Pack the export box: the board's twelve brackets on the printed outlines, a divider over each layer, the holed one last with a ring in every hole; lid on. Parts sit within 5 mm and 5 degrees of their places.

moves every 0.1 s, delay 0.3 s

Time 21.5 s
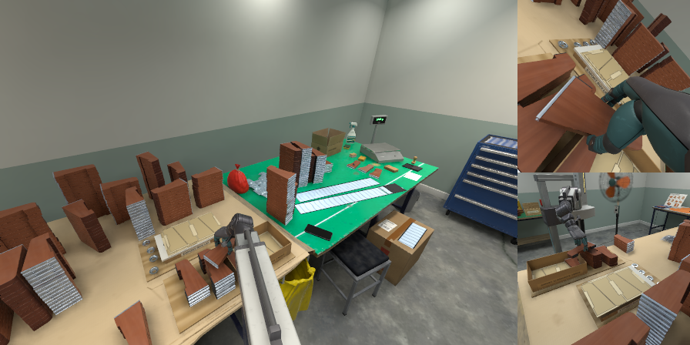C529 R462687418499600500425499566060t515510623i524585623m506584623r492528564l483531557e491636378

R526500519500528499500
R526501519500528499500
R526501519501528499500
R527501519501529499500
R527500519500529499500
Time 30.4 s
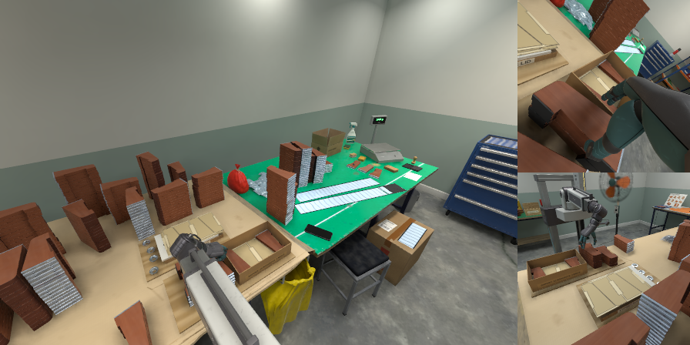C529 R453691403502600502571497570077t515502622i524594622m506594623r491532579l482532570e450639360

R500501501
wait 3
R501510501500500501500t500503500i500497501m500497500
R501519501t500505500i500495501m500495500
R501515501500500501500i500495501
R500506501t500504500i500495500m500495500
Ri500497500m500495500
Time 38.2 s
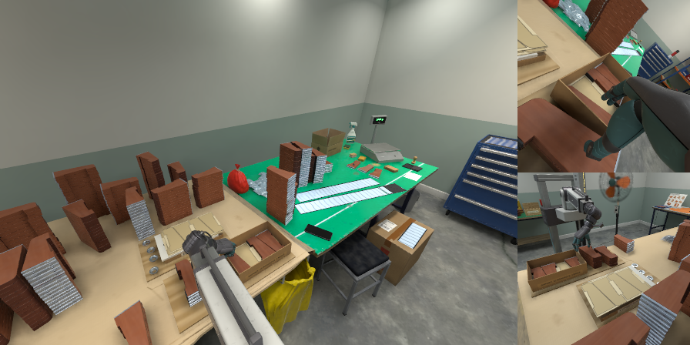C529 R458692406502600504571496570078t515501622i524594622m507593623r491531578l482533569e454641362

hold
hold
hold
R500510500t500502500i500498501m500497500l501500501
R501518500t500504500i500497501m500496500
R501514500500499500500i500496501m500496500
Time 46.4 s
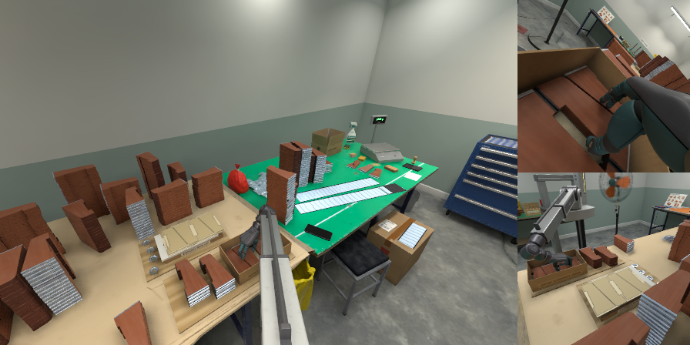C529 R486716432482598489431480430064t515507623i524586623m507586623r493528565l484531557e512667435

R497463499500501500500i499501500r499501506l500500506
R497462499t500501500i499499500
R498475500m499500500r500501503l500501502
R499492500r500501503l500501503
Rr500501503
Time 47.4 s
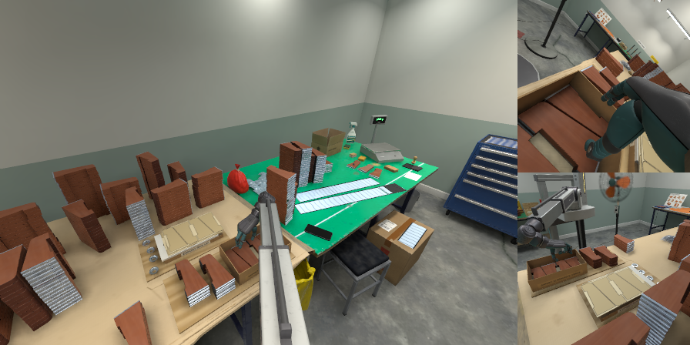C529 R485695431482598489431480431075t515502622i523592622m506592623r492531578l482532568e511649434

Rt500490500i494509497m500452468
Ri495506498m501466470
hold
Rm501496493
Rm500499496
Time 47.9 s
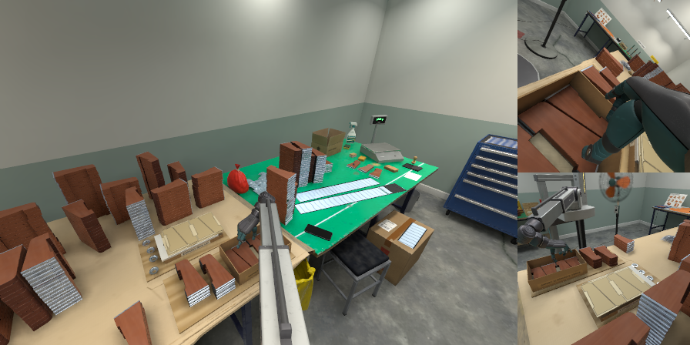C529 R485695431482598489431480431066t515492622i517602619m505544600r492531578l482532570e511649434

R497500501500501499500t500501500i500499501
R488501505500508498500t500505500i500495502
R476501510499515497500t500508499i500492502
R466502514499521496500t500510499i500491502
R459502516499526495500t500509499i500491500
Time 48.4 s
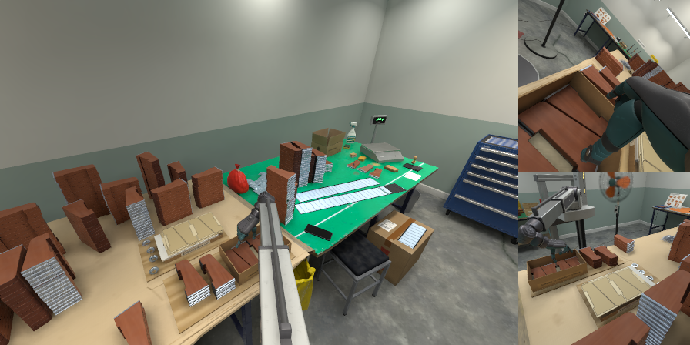C529 R484695432483598490429481433064t515491622i515602619m506537587r492531578l482532570e510649434

R455502517499528494500t500510494i499491495
R455503518499529494500t500511488i500491490
R455503518499529495500t501510487i501491486
R455502518500529495500t500505492i500496493
R455502518500529494500t500503497i500497495
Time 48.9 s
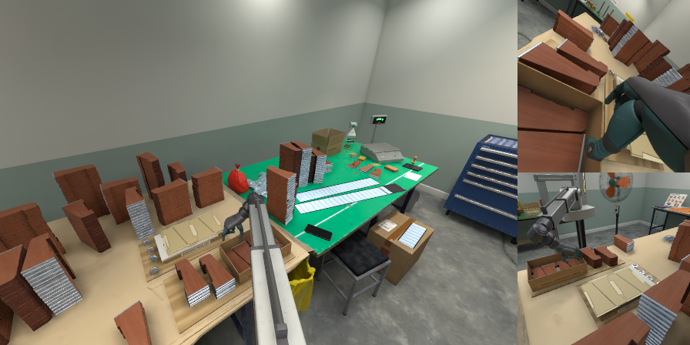C529 R462696441490599493404488476037t515509616i515585616m506537587r492531578l482532570e495648430

R455503518500529494500t500505499i500495500m500499499r500500498
R455503519500529494500t500501499i500499498m500499500r500500499
R455503519500529494500t500502499i500497498
R455503519500529494500t500506499i501493497m500499497r500499496l501500498
R455502518500528494500t501500499i500501498m500501500r499500500l500501501
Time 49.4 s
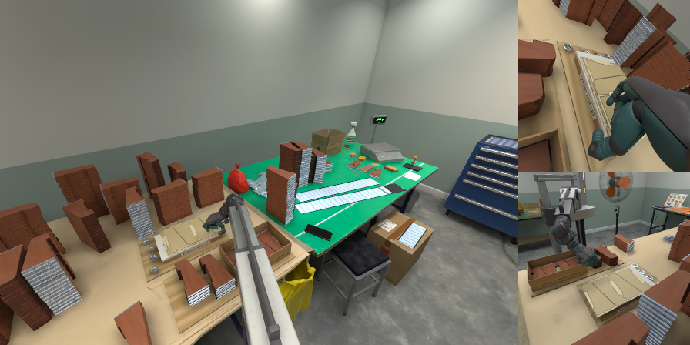C529 R439697453498600494405500530025t516517608i516578608m506536586r492531578l482532570e473645427

R456502518500527495500m500501501r500500501
R458502517500526495500
R466501514500522495500
R476501510501516497500
R487500506501508499500
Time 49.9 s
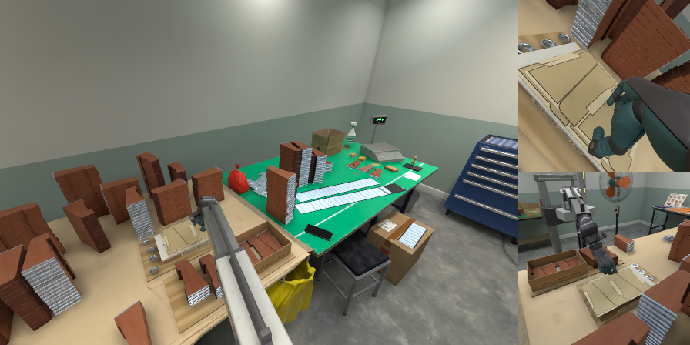C529 R415698462505599491432510573025t516518606i516579605m506536586r491531578l482532570e444644426

R496500502
hold
hold
hold
hold
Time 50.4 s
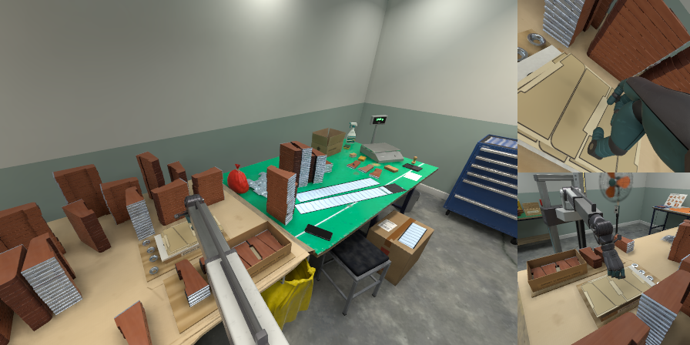C529 R409699465506599490444511582026t516517606i516579605m506536586r492531579l482533570e435644427

R501500501
hold
R501500500
hold
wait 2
B504499500
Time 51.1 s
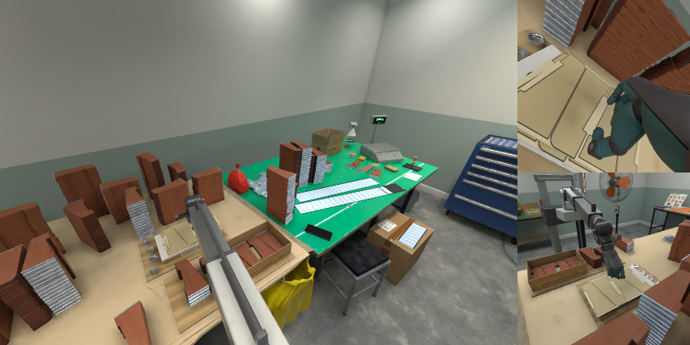C529 R409699465506599490444511582026t516517606i516579605m506536586r492531579l482533570e436644427

B515495500
B529490500
R498504504499500499500 B540486500
B544485500
B541487500
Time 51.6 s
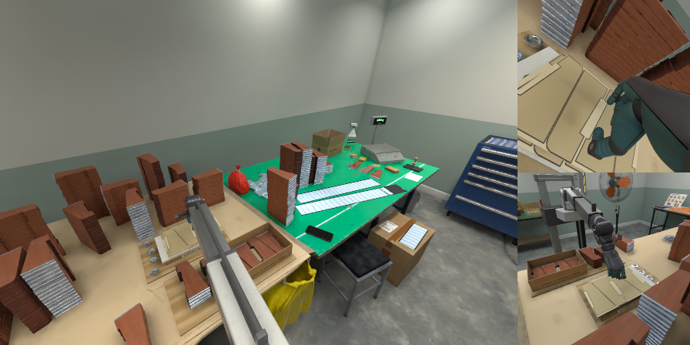C529 R407698470506599491444511582026t516517606i516579605m506536586r492531579l482533570e433644432

B532490500
B517494500
hold
hold
hold
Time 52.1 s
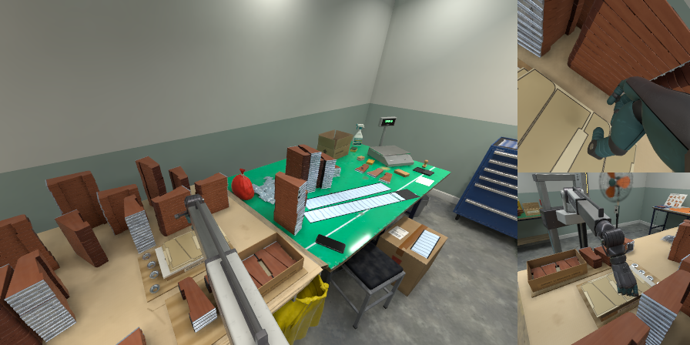C530 R404703462507599490444513582026t516517606i516579605m506536586r492531579l482533571e431647424

hold
hold
hold
hold
R500509499
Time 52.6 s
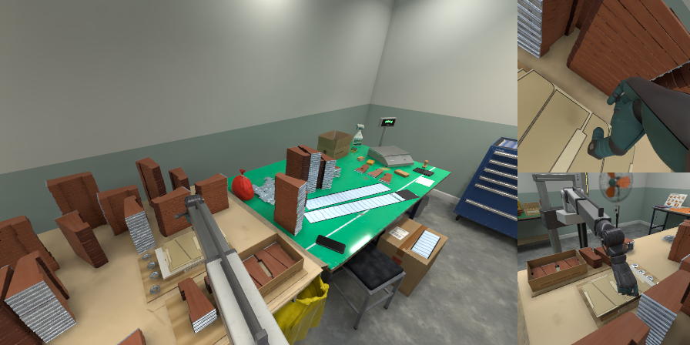C529 R404702461507599490444512582026t516517606i516579605m506536586r492531579l482533571e431647423

R499519498
R499523498
R500523497
R500520498
R500515498
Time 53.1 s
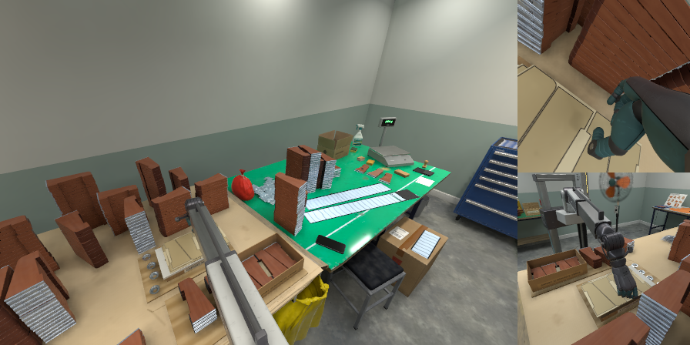C529 R404707461507599490444512582026t516517606i516579605m506536586r492531579l482533571e431651423

R503509494
R507502490
R509499488
R509500487
R508500487
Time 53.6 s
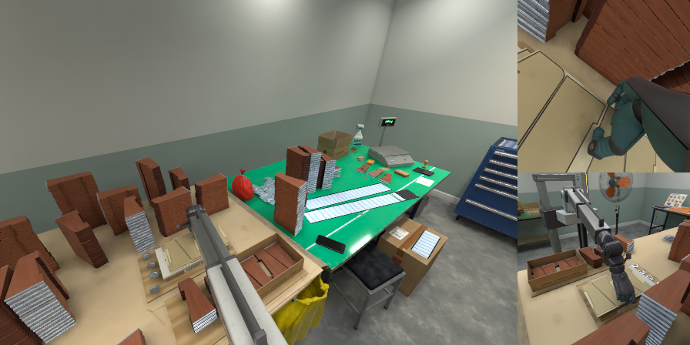C529 R405715458507599490444512582026t516517606i516579605m506536586r492531579l482533571e431659421

R508500488
R505500493
hold
hold
hold
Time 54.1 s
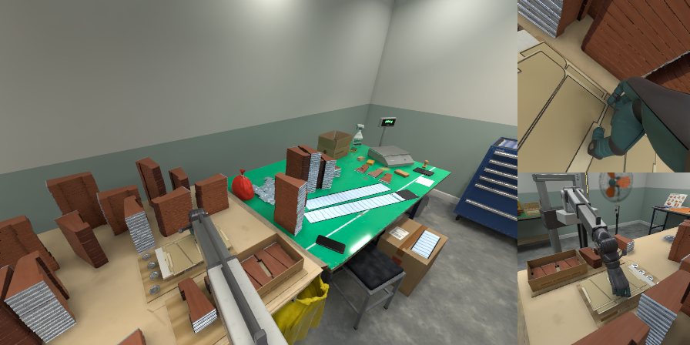C529 R409715452507599490444512582026t516517606i516579605m506536586r492531579l482533571e436659414

hold
R506495493502500502500
R512490483504500504500
R521491469508500506500
R529494457511501508500
R533496451513501509500
R532498452514500509500
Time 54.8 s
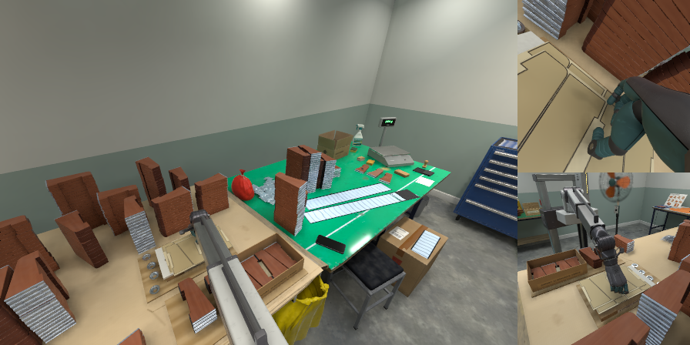C529 R412713448504600493443508582026t516517606i516579605m506536586r492531579l482533571e440658409

R526506461513500509500
R517513474512500508500
R508516489509500506500
R502515499506500505500
R495511508505500504500
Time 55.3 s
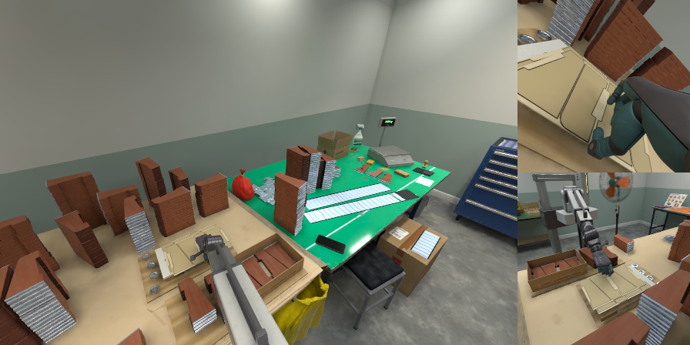C529 R428713424486597520446475580026t516517606i516579605m506536586r492531579l482533571e464666370

R491506514505500503500
R493502510
R497500504
R499500501500500501500
hold
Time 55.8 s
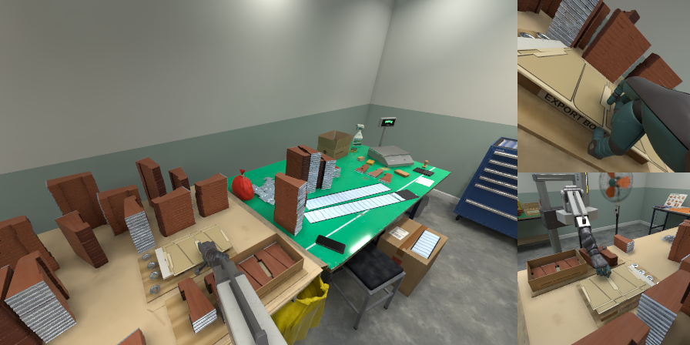C529 R427718426479593531448462577026t516517606i516579605m506536586r492531579l482533571e465674370

R500500500
Rt500502499i500498500
R500497500t500504498i500495500
R501494500t500504498
R501494499t501504498i501495500
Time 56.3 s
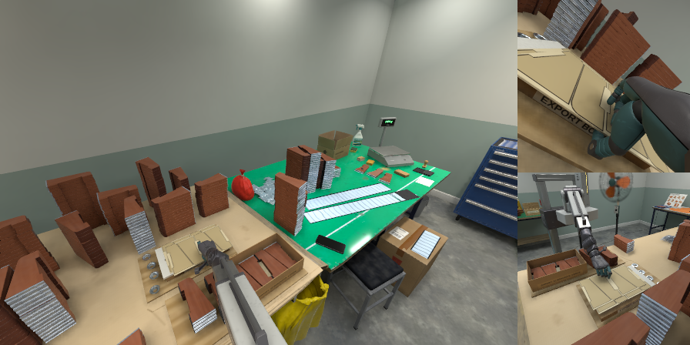C529 R427718427478592532449461576026t516517606i516579605m506536586r492531579l482533571e465674370

R501496499t501505499i501496500
R501496499t501505500i501496501
R501495498i500496500
R501494498499500499500i500495500
R501492499t500502500i500495500
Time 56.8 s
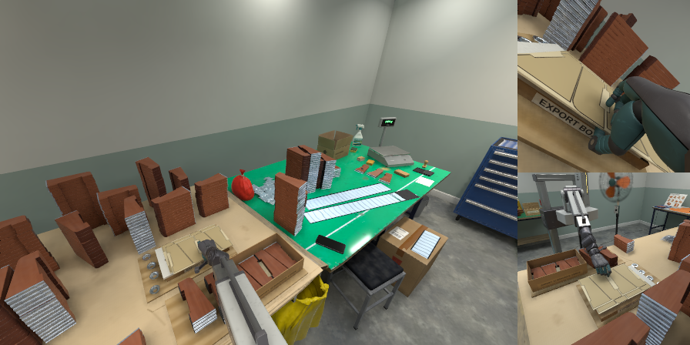C529 R427715426478592532448461576015t517524604i517572605m506536586r492531579l482533571e466671369

R501491499i500495500
R501491499t500503499i501495499
R500490500i501495499
R500489501t500503500i501495499
R499486502t500498500i500495499
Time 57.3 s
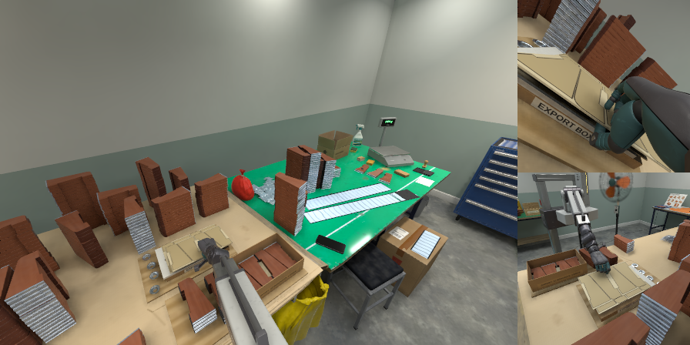C529 R428712425478593531448462577008t517528604i518566605m506536586r492531579l482533571e466668369

R497482504499500500500i500495499
R495477507499500499500i501495499
R493473510499500499500i501496499
R491471513499500499500
R489469517499500499500t500503499i500499499r500500498l501500499
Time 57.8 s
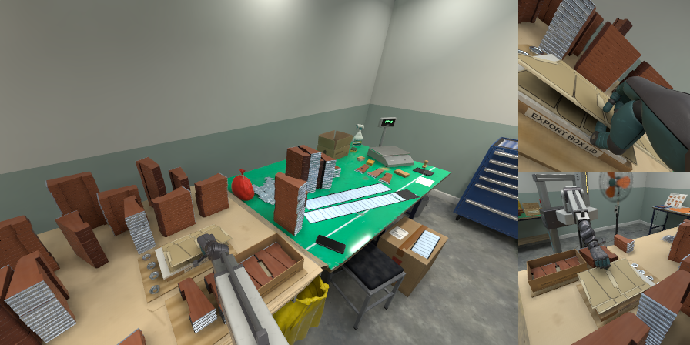C529 R428704425478593530448463577004t517528604i519558604m506536586r492531579l482533571e466662369

R486470521498500499500t500506498i500497498m500498496r500499496l501499497
R484472525498500499500t501507497i501496497r500499496l502499496
R483475526498500499500m500498496r500499496l502499496
R483476525498500499500t500507498i501495498m501498496r500499496l502499496
R489471516m501499496r500499496l501499496
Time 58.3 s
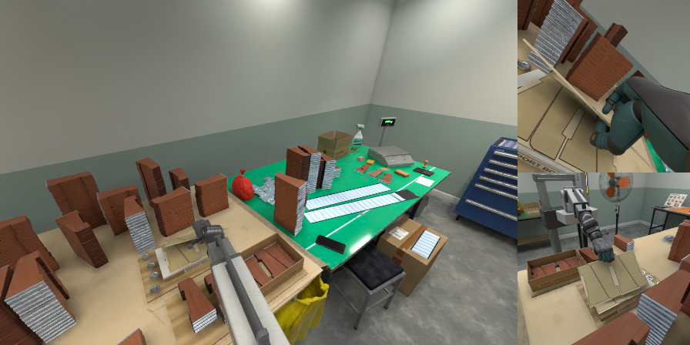C529 R421687434481594527447467578000t518531603i520553602m506535584r492531576l482532568e458645380

R496465505t499506498i500495498m500499496r500499496l501499496
R501456500t499506497i500495497m500499496r500499496l501499496
R505451499500499499500t500505497i501494497m500499496r500499496
R521461495497497497500m500499496r500499496l500500498
R538476490494495495500t500504497m500499496r500499496
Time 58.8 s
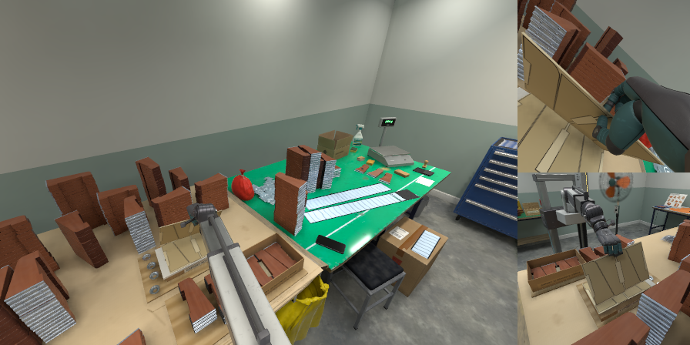C529 R416672442482595525447469579000t519537603i520550601m507534578r492529571l484530562e454633387

R549488488493493494500m500500496r500500496l500501499
R553497487493492493500
R552500487492493493500
R548501488492493493500r500500497l500501499
R539501490494494495500
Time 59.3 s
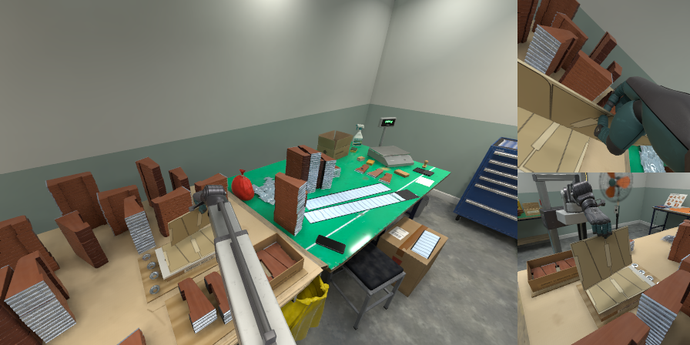C529 R434654437488598516438480576000t518538604i520551602m507532571r492528566l483530558e470614387

R528501493495496496500
R515501497
hold
hold
hold
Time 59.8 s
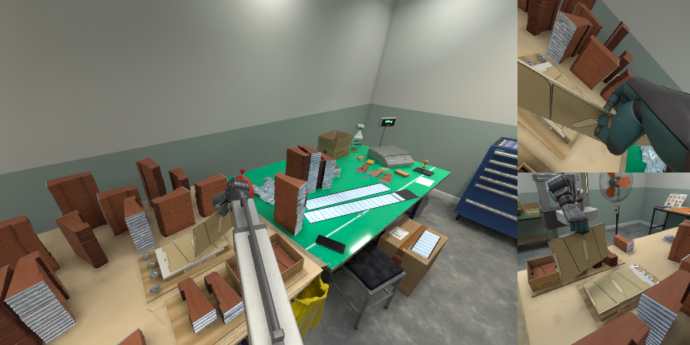C529 R455654431496600505429494570000t518538604i520551602m507533570r492528564l483531556e484611388

hold
hold
R499501501
hold
hold
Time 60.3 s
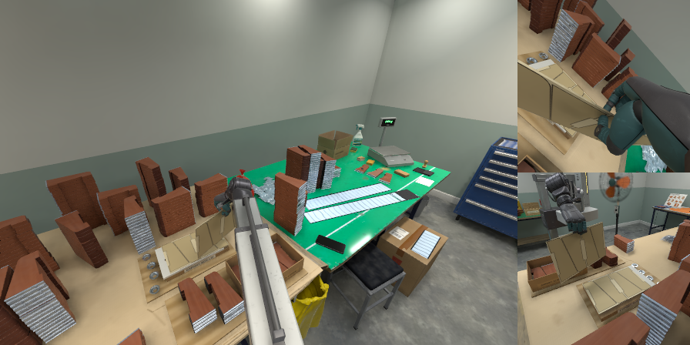C529 R455655431497600505429494570000t518538604i520551602m507533570r492528564l483531556e484611388

hold
B497499500
B488495500
B476489500
B465484500
B455480500
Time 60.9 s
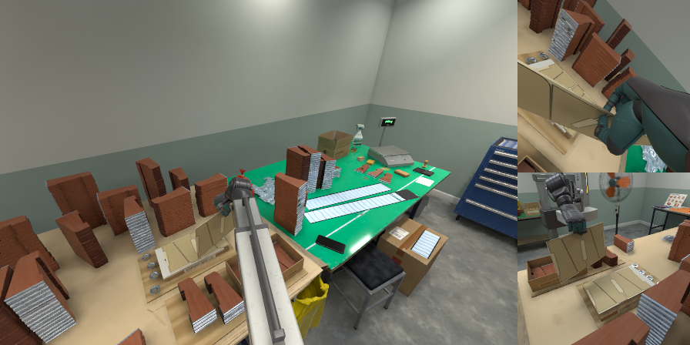C529 R456655431497600504429495570000t518538604i520551602m507533570r492528564l483531556e486611387

B448477500
B445476500
B445476500
B448477501
B454479501
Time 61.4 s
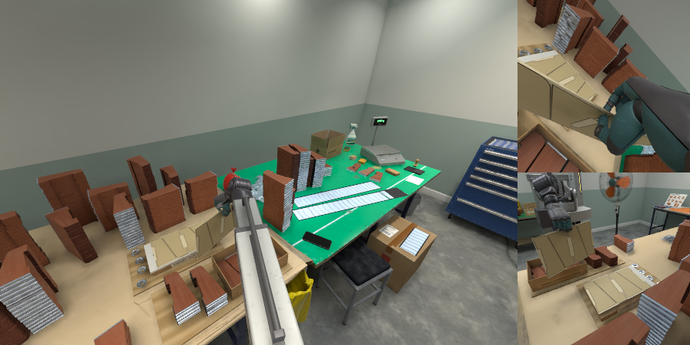C529 R466652430497600505430495571000t518538604i520551602m507533570r492528564l483531556e498608385

B462483500
Rt501504496i501494496 B473488500
B485494500
hold
hold
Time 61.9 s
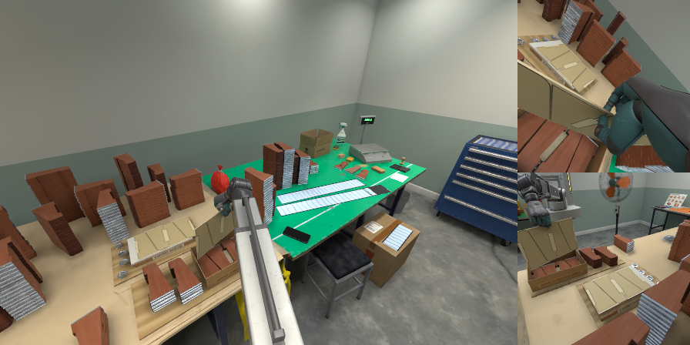C528 R459653430497600505430494571000t518538604i520551602m507533570r492528564l483531556e487610387

hold
hold
hold
hold
hold
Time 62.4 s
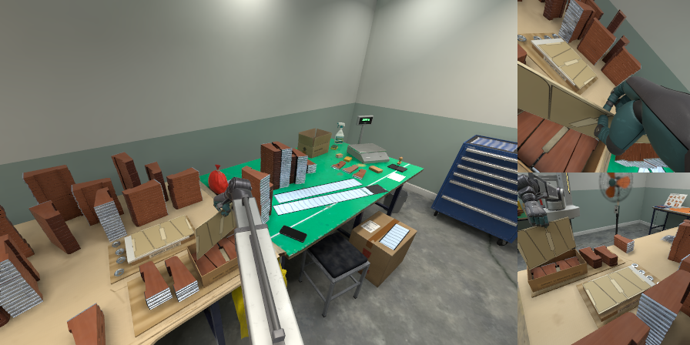C528 R458653434497600505429495571000t518538604i521551602m507533570r492528564l483531556e488609391

R498511501501500499500
R498522502501499497500
R498524501
R499522501
R500520500
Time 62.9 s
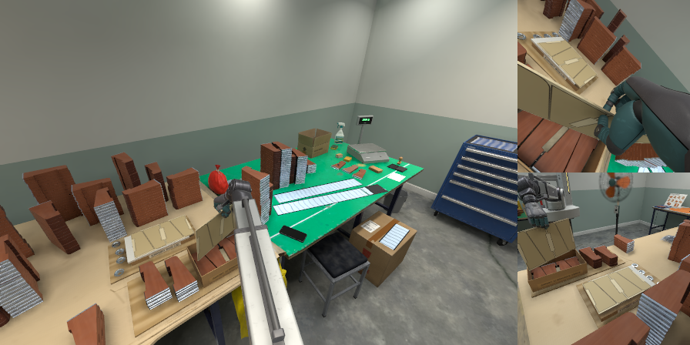C528 R458657434499600505429495570000t518538604i521551602m507533570r492528564l483531556e486613391

R500518500
R499510500
R499504501
hold
Rt502504497
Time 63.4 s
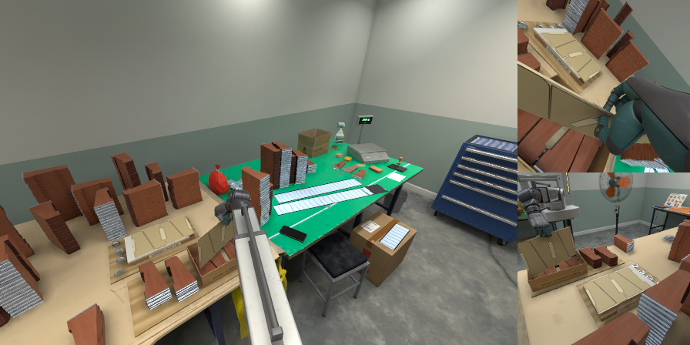C528 R458667434499600505429496570000t518538604i521551602m507533570r492528564l483531556e486620391

hold
hold
R494503507503506503500
R489508514507511507500
R485511517509514509500
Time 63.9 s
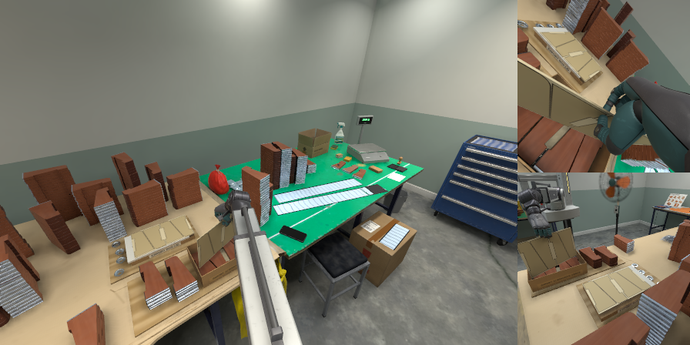C528 R458667435499600505429496570000t518538604i521551602m507533570r492528564l483531556e486621391

R484512519510516509500
R483512521510516510500
R484513518510515510500
R496516503507511506500
R509518485504506503500
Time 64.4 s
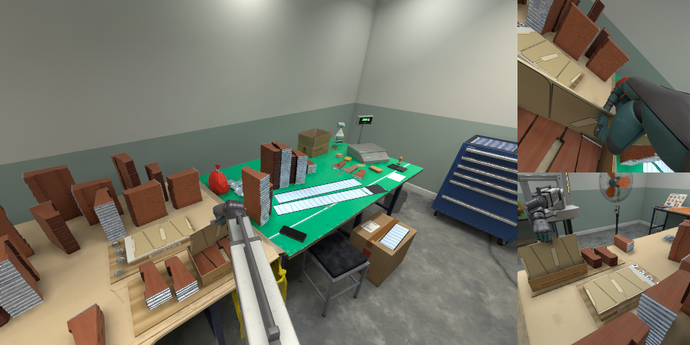C528 R451672443489597520448477582000t519538604i521551602m507533570r492528564l483531556e482629388

R517521475499503499500
R519522472494501496500
R515518477492500495500
R511514484493500495500
R506509492
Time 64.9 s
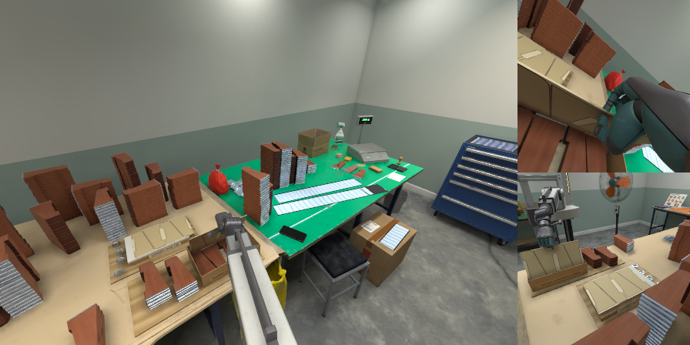C528 R455683437487596526462470588000t519538604i521551602m507533570r492528564l483531556e482641378

R502503498498500498500
Rt501506494r499501499
R499501502499500500500
R499501501
hold
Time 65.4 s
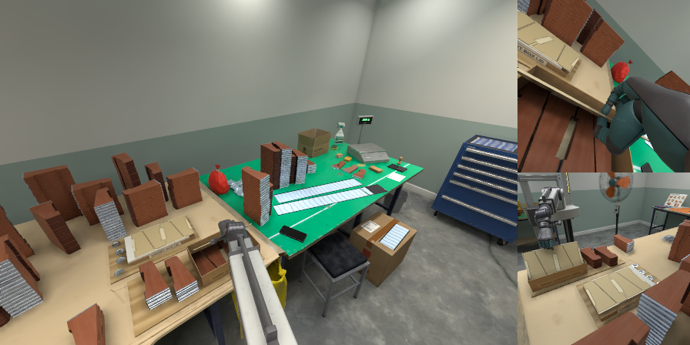C528 R458686432491598520460478589000t519537606i521551602m507533570r492528564l483531556e484641375

Rt501505496i500496498r500500499
R499504501t500502498i500498499
R498507500t500499500i501500500r500499500
R500508498r499500500
R503508495t500499499i500501500r500501500
R506509491498500499500t500499499
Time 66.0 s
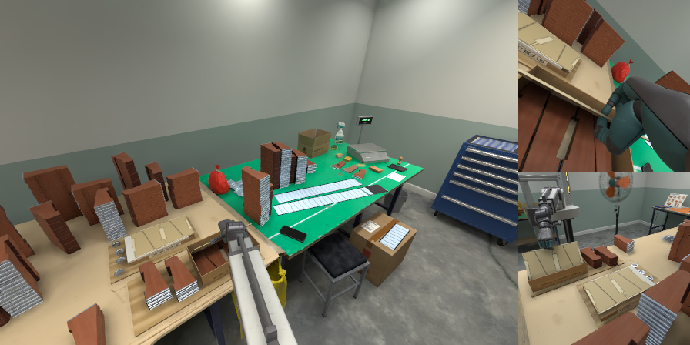C528 R458687432491598520460478589000t518537606i520552602m507533570r492529564l483531556e484642375

R508511489497500498500t500497499i499504501m500500501l500500501
R509513488496500498500t500493500i499509503m500501506r500500503l500499504
R509515488496500499500t499490499i498515503m500502509l500499507
R508517489496500499500t499491499i498513502m500502509r500499507l500500505
R507519490495500498500t499492501i498510501m500502508r500499506l500501508
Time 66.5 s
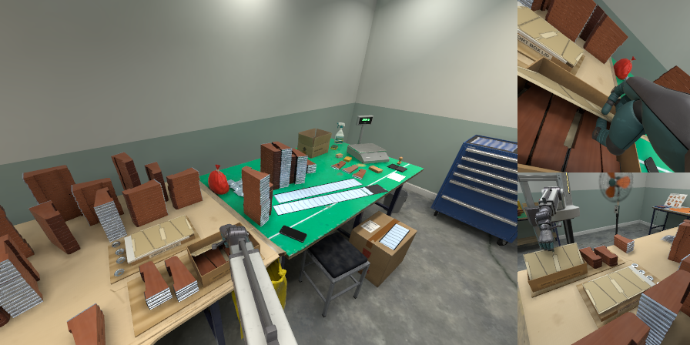C528 R461693428493598517460481590000t518533605i520555602m507533571r492529565l483531557e486645372

R505518493495500498500t499494501i498507500m499502507r499500505
R504515496496500498500m499501506r499501504l500501503
R505508495496500498500l500501502
R505500494495500498500t500501500r500501502l500501504
R504491495493500497500t500502499r500501502
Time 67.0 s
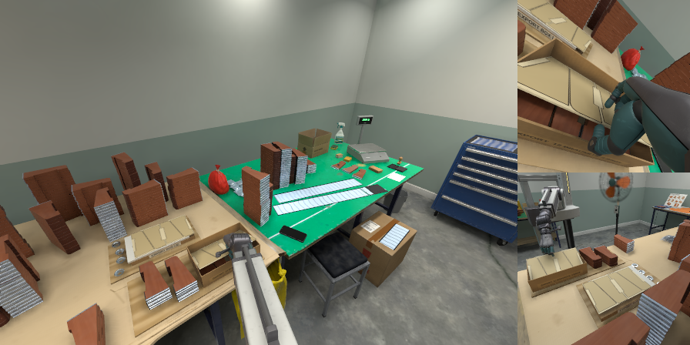C528 R465702422495599509460489591019t517520606i517572605m506536584r492529574l482531566e488651370

R502486497491500496500t500502499r500501501l500501502
R501490499494500497500m500501500r500501501l500500502
Rr500501500
hold
hold
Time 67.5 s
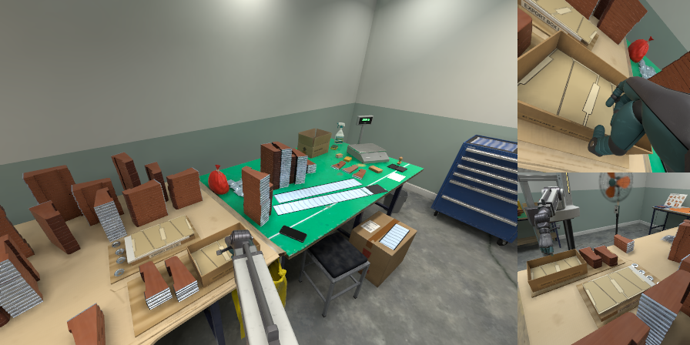C528 R467700419500600499460501591019t517521605i517574605m506536587r491530578l482532570e488646372

Rt500500501i500501502m500500501
Rt501496505i500508509m500505507
Rt503486514i501518514m499524528
Rt500476515i504525511m499545534
Rt497474510i506520504m501553525
Rt498484503i506510499m502544509
Rt500492501i503504499m501526501
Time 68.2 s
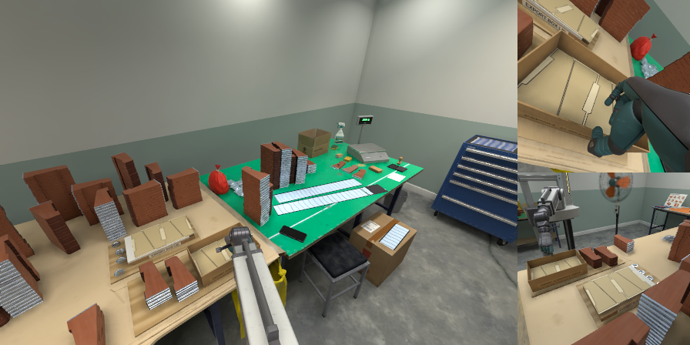C528 R468699419501600497460503591042t519512615i517588618m505550607r491531578l481532571e488645373

Rt500497500
Rt498499500
R492500499500496500500t498505500i500497501m500496500
R480499494500488500500t499509500i500493502m500491500
R468498489500481500500t500510500i500491503m500490500
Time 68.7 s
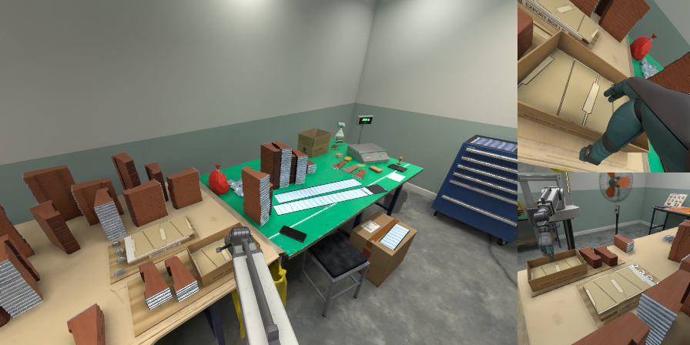C528 R468699419501600497460503591093t517491622i523604619m506604623r491531578l481532571e488645373

R458498486500475501500t500504500i500493502m500496500
R453498485500472501500i500503499
R451498484500471501500t500506500i500501500m500497500r500499498l501500499
R450498483500471501500t500501500i500498501m500499500r500500499l501501500
R450498483499471502500t500501500i500498501
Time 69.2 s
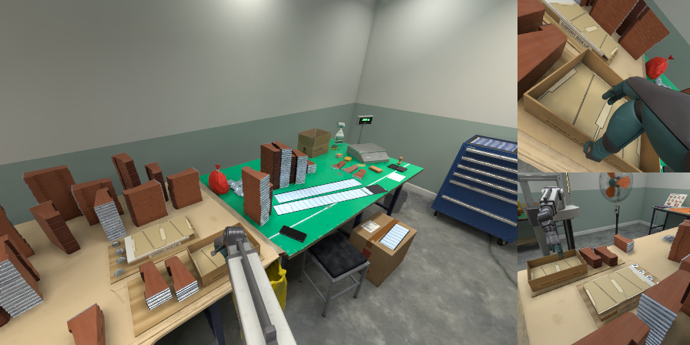C528 R455698414501600498437503578080t515500622i523595622m506595623r491531578l481532571e482644373

R451498484499471502500t500505500i500496501m500497500r500500498l501500499
R451497484500470502500t500499500i500498501m500499500r499500500l500500501
R451497483500470502500t500503500i500498501m500498500r500499500l501500500
R451498483499471501500t500497500i501500500m500501500r500500501l500500501
R450498484499471501500
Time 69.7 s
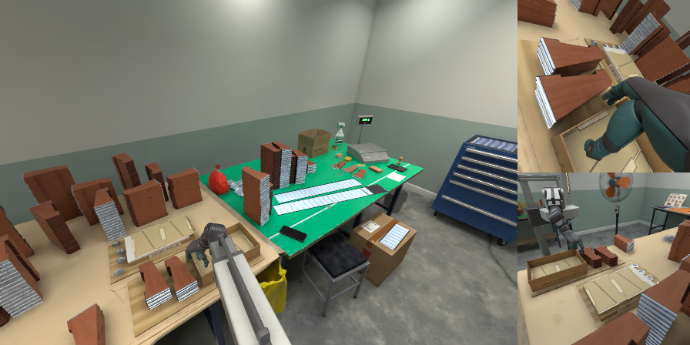C528 R428697405501600499406502533076t515503622i523595622m506594623r492532578l482532570e465644378

R450498484500471501500
R452498484500471501500
R454499484499472501500i499500500
R463505488499478501500
R480517494499488501500
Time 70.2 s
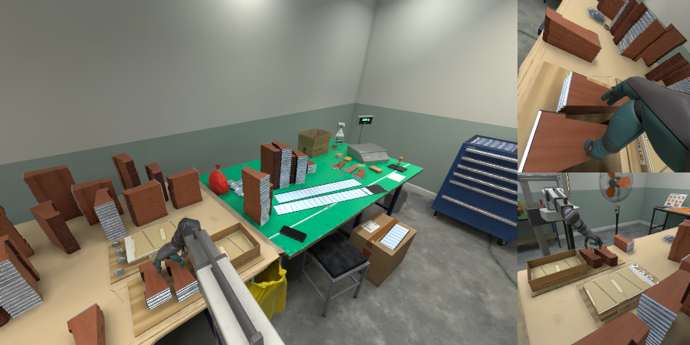C528 R399695395501600501404501473076t515502622i524593622m506593623r491531578l481532570e435643386

R493519499
R498510500500499501500
hold
hold
hold
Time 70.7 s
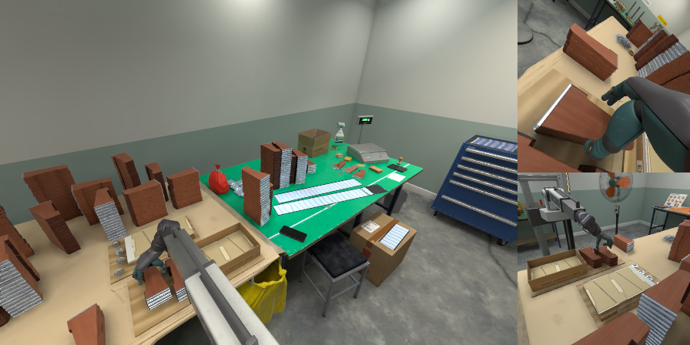C528 R386700390500600500414500449077t515501622i523593622m506593623r491531578l481532571e423648388

hold
hold
R501499501
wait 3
R500508502t500503500i500497501m500497500
R501516503t500505500i500495501m500496500
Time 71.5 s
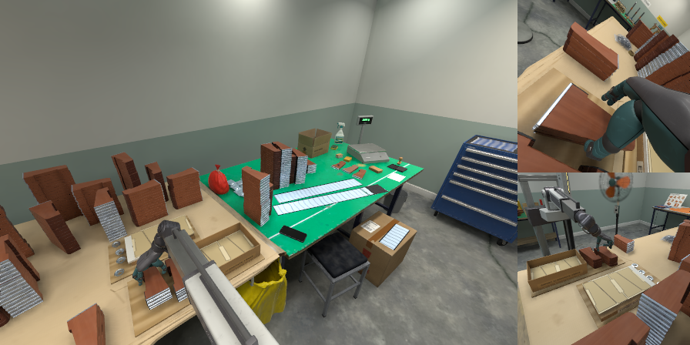C528 R386701390499600500414499448077t515501622i523593622m506593623r491531578l481532571e424648388

R501513503i500495501m500496500
R500506502t500503500i500496501m500496500
Rt500503500m500495500
R500500500m500495500
Rt500503500m500495500
